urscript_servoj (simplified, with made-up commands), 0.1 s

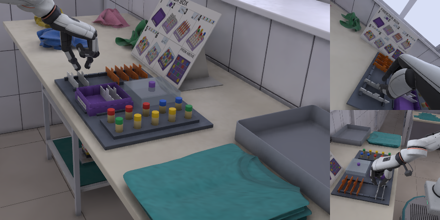R joints -34 -5 108 -48 54 41, 565 250 944, 9 0 -100, 99 -6 9, 2, tips 21 50 176, 22 84 178, 9 62 105, -14 57 94, -30 56 84. Torso joints 302. Base. Camera 138 -1096 1460, 44 79 -43, 88 -47 5
servoj([-0.5970, -0.0799, 1.8800, -0.8458, 0.9439, 0.7143])
rq_move(252)
set_thumb([0.021, 0.050, 0.176])
set_index([0.022, 0.084, 0.178])
set_middle([0.009, 0.062, 0.105])
set_ring([-0.014, 0.057, 0.094])
set_little([-0.030, 0.056, 0.084])
set_torso([0.302])
set_base([0.000, 0.000, 0.0000])

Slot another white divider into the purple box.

servoj([-0.5960, -0.0788, 1.8846, -0.8451, 0.9372, 0.7193])
rq_move(251)
set_base([0.000, 0.000, 0.0004])
